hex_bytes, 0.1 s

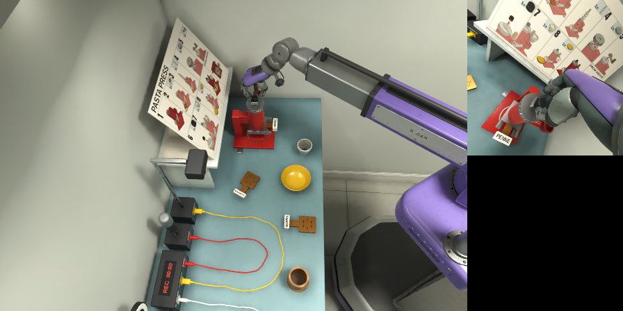R -37 961 830, 1 100 0, -99 1 12, 21, tips 16 29 122, 24 66 123, 6 64 123, -8 30 74, -18 31 65. Base. Camera 1992, -10 85 52, 99 12 0

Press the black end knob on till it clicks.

8068017E1800800800DD27F480F8008008008008037E1801800800800800800800800800800
